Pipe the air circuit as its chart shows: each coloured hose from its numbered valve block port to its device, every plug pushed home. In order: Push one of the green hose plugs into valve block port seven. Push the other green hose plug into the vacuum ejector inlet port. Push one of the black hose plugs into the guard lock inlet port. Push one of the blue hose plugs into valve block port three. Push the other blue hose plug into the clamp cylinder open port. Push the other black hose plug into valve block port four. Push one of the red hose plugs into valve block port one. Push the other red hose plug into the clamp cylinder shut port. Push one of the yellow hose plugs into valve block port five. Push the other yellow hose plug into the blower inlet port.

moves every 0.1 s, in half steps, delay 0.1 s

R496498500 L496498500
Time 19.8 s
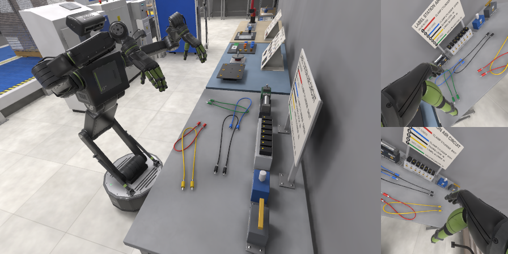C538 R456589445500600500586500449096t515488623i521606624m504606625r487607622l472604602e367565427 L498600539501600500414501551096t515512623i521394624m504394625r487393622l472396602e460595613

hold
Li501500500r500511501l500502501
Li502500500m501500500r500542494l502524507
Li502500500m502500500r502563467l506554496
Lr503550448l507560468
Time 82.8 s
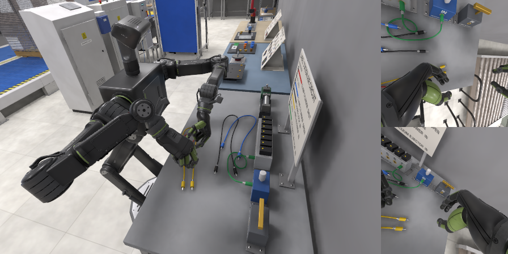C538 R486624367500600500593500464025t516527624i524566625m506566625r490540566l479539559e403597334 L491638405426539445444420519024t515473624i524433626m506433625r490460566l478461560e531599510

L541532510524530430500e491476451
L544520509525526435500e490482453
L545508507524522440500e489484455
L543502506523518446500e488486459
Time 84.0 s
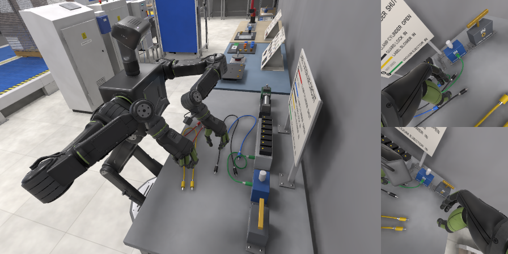C538 R486624367500600500593500464025t516527624i524566625m506566625r490540566l479539559e403597334 L517646409500600500406500533024t515472624i524433626m506433625r490460566l478461560e525590488

hold
L499498502
hold
L498502503
L498518503
L501540503
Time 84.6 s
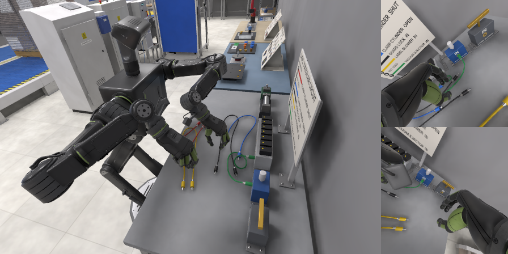C538 R486624367500600500593500464025t516527624i524566625m506566625r490540566l479539559e403597334 L517646409501600500405501533024t515472624i524433626m506433625r490460566l478461560e525591488

L501562503498502499500
L501570503
L500556504
L498532503
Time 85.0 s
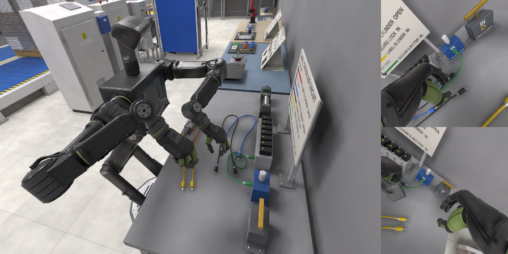C538 R486625367500600500593500464025t516527624i524566625m506566625r490540566l479539559e403597334 L518660410501600500406501534024t515472624i524433626m506433625r490460566l478461560e526598487

L498514503
hold
hold
hold
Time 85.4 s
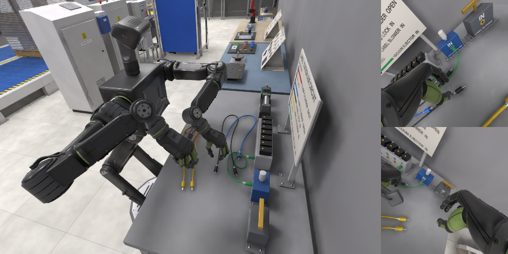C538 R486624367500600500593500464025t516527624i524566625m506566625r490540566l479539559e403597334 L518663410501600500406501534024t515472624i524433626m506433625r490460566l478461560e526600487

hold
hold
hold
L500498504
L501498506
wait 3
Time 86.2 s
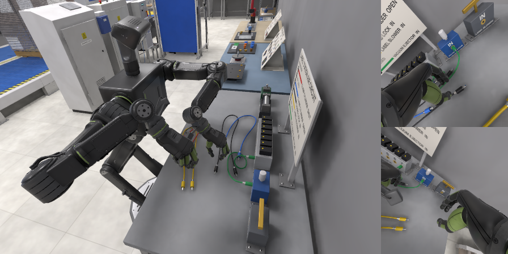C538 R486624367500600500593500464025t516527624i524566625m506566625r490540566l479539559e403597334 L518663410501600500406501534024t515472624i524433626m506433625r490460566l478461560e526600487

L496508502
L496522502499498502500
L497540501499496502500
L499552502500496500500e497546493
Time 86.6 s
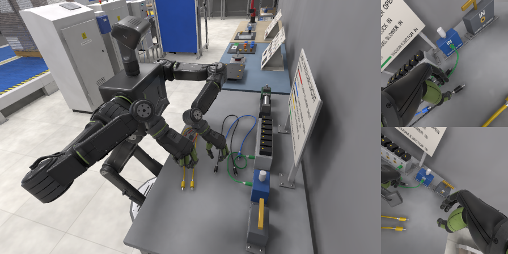C538 R486624367500600500593500464025t516527624i524566625m506566625r490540566l479539559e403597334 L518667410500600499405501533024t515472624i524433626m506433625r490460566l478461560e526601487

L499552502e497564498
L499546502498498499500e495552497
L498534503e494530494
L496522502e496516495
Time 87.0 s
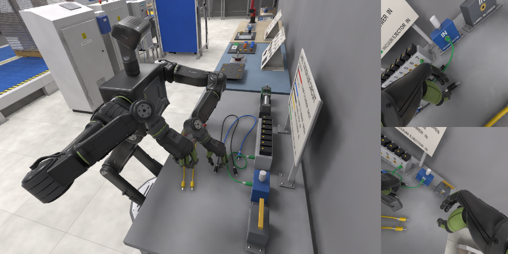C538 R486624367500600500593500464025t516527624i524566625m506566625r490540566l479539559e403597334 L518678410501600499405501531024t515472624i524433626m506433625r490460566l478461560e525612486

L497514501e497516498
L499506502e497518501
Le499512502
hold
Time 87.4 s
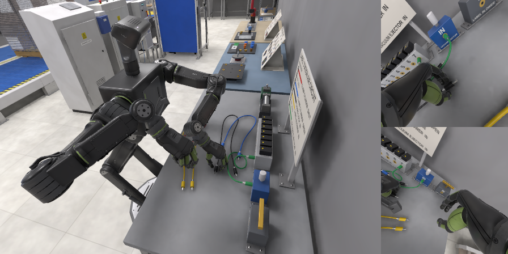C538 R486624367500600500593500464025t516527624i524566625m506566625r490540566l479539559e403597334 L518681410501600499405501531024t515472624i524433626m506433625r490460566l478461560e525615486

hold
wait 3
L499500502
L499502502
L499504502
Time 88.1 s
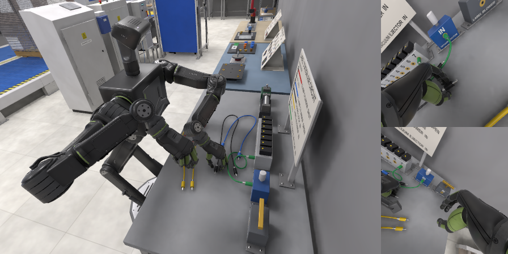C538 R486624367500600500593500464025t516527624i524566625m506566625r490540566l479539559e403597334 L518681410501600499405501531024t515472624i524433626m506433625r490460566l478461560e525616486

hold
L498498503
hold
hold
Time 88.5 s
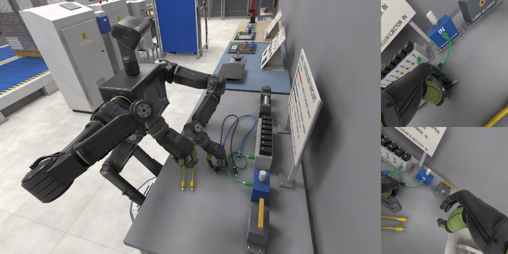C538 R486624367500600500593500464025t516527624i524566625m506566625r490540566l479539559e403597334 L517681410501600499405501531024t515472624i524433626m506433625r490460566l478461560e525616486

hold
hold
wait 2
L497498501500496500500t500495500i500506500m500505500
L497498498500492500500e494514491
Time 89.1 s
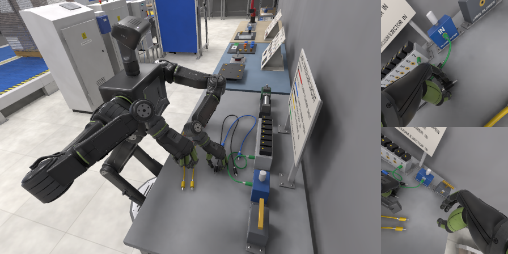C538 R486624368500600500593500464025t516527624i524566625m506566625r490540566l479539559e403597334 L517681410501600499404501530022t515472624i524435626m506434625r490460566l478461560e525616486

L497498498500494500500t500495500i500506500m500505500e494516494
Lt500496500i500506500m500505500e496510495
Lt500498500i500504500m500505500
Lt500501500i500501499m500503500
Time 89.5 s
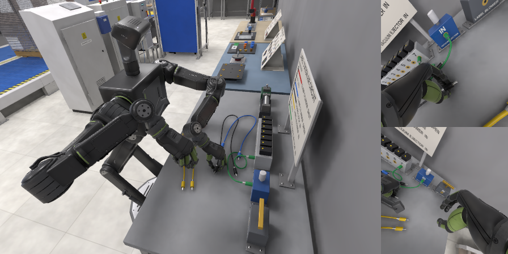C538 R486625367500600500593500464025t516527624i524566625m506566625r490540566l479539559e403597334 L517681409501600499404501527013t515468625i524441626m506440626r490460566l478461560e524618485

Lt501490497i499505498m500503498r500500499l500500499
Lt502481494i498509497m500506497r500500497l501500497
Lm500506497
L500496504m500507497r500500497l501499497
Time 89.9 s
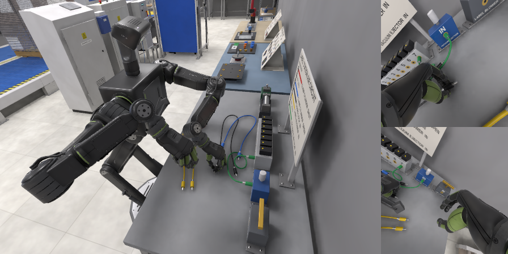C538 R486624367500600500593500464025t516527624i524566625m506566625r490540566l479539559e403597334 L517681409501600499404501527011t515467624i524441626m506441625r490460564l479461558e524618485

L500486507500502500500i499509497r500500497l501500497
L505474515500504500500r500500497l500500498
L509462534500504500500r500500497l500500498
L514454559502502501500
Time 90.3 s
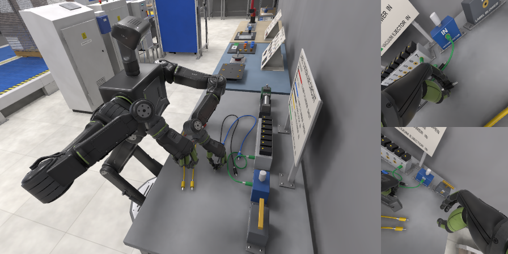C538 R486625367500600500593500464025t516527624i524566625m506566625r490540566l479539559e403597334 L518677413501600499404501529010t515467624i524442626m506441625r491460560l479460554e526615489

L523462583502496501500r500499497l500499498
L527476603500490500500t502481493i498510496m499508496l500499498
L530486612500488500500t503479493i497511496m499509496
L534492614500486500500t503477491i497512495m499510495r499499499l500499499
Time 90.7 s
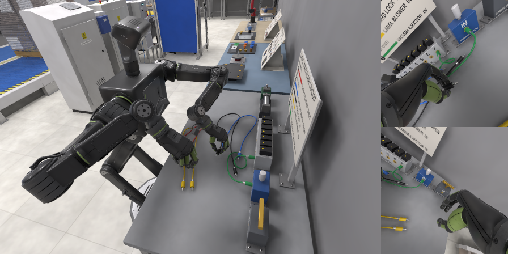C538 R486624368500600500593500464025t516527624i524566625m506566625r490540566l479539559e403597334 L524671433501600499403501523009t514466624i525442626m506441625r491459558l479459552e531610509

L534494614502484501500r499499499l500499499
L533494619502484501500t503481493i498511496m500508496
L533494616500486500500t504479492i497512496m500509496r500499499
L533494616500486500500t503481493i497511496m500508496
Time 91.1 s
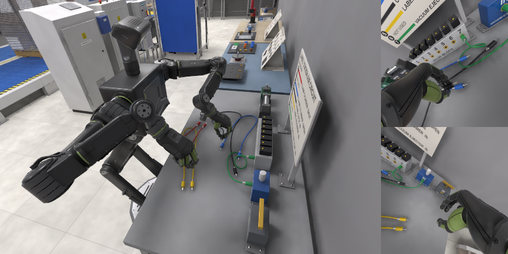C538 R486624367500600500593500464025t516527624i524566625m506566625r490540566l479539559e403598334 L531670458500600499401500512009t515466624i524441626m505441625r490458557l478458551e529608534

L532492618503482499500t503485495i498510497m500506497r500499499
L530488617503478499500t502485495r500499499
L528486615500474500500
L527484617500470500500
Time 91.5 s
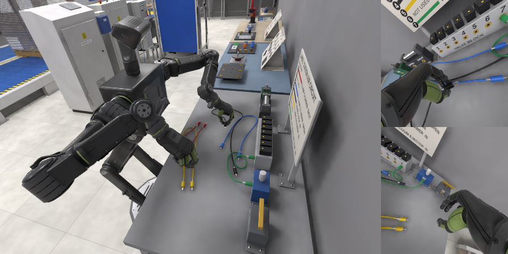C538 R486624368500600500593500464025t516527624i524566625m506566625r490540566l479539559e402598334 L538668481501600500400501499010t515466624i524441626m505441625r490457556l478458551e522606553

L525482616500466500500
L524480618500466500500
L524482615502466501500
L525482613502466501500
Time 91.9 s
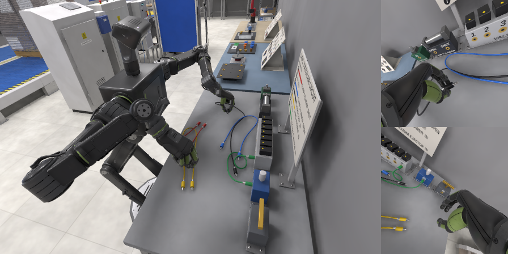C538 R486624368500600500593500464025t516527624i524566625m506566625r490540566l479539559e402598334 L544664509500600499404500471010t515466624i524441626m505441625r490457556l478458551e503604577

L530484612501462498500
L535488608501458498500
L542494601502452501500t502484494
L547498597502446501500t502485495i497510496
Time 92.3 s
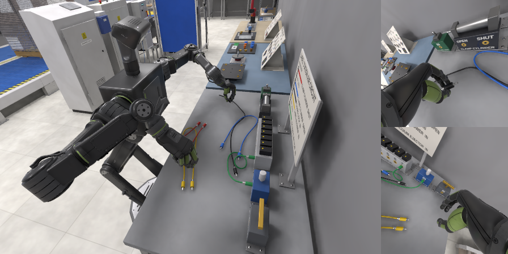C538 R486624368500600500593500464025t516527624i524566625m506566625r490540566l479539559e402598334 L550662530500600499416500446010t515466624i524441626m505441625r490457556l478458551e493604584

L551502594501442498500t502484494i497511495
L552502593501442498500i498511496
L551502587502444501500
L546500580502450501500t503481493i498511496m500507497
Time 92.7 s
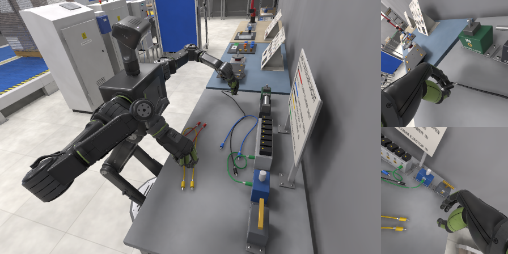C538 R486624368500600500593500464025t516527624i524566625m506566625r490540566l479539559e403598334 L561662551500600499446499416010t515466624i524442626m505441625r490457556l478458551e493604584

L535500560501462498500t503479492i497513495m500508496
L521500537501474498500t503478492m500509496
L510498518t503481494i497512496m500507497
L501498506501496498500t503485495i498510496m500506498
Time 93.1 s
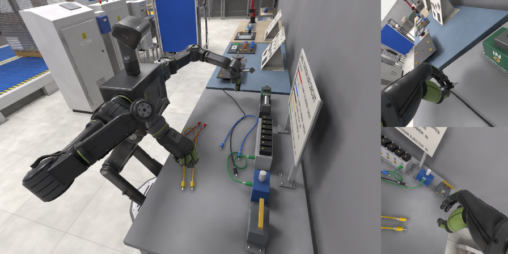C538 R486624368500600500593500464025t516527624i524566625m506566625r490540566l479539559e403598334 L568663563500600499469499405009t514466624i524442626m506441625r490457556l478458551e497605582

hold
Li498510496
hold
hold
hold
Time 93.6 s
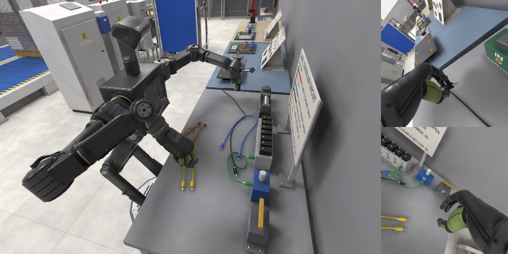C538 R486624368500600500593500464025t516527624i524566625m506566625r490540566l479539559e403598334 L568663563500600500470500405010t515466624i524442626m506441625r490457556l478458551e497605581

hold
hold
L499498497
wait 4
L500498500
L513504494
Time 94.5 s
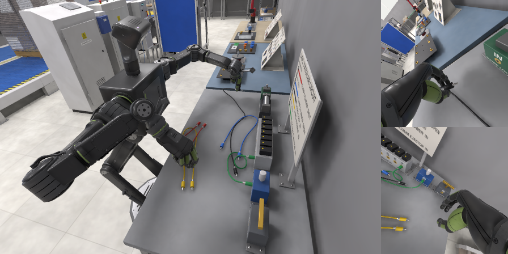C538 R486624368500600500593500464025t516527624i524566625m506566625r490540566l479539559e403598334 L569663563500600500470500405010t515466624i524442626m506441625r490457556l478458551e497605581

L531510489
L558520480e551496461
L578526474e566500442
L581522474t504483494i497511496m500507497e560512439
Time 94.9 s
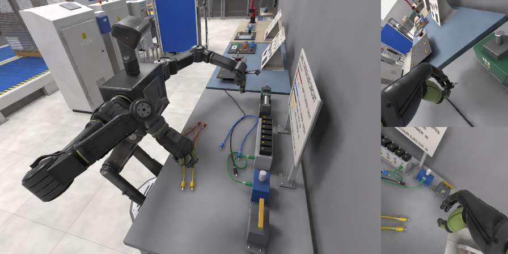C538 R486624368500600500593500464025t516527624i524566625m506566625r490540566l479539559e403598334 L581667559500600499470500405010t515466624i524442626m506441625r490457556l478458551e507605573

L566518478t504481493i497512495m500508496e549514446
L547510485t504479492i497513495m500509496
L527502491t504478492i497514495
L509498497t503481494i498512496m500507497
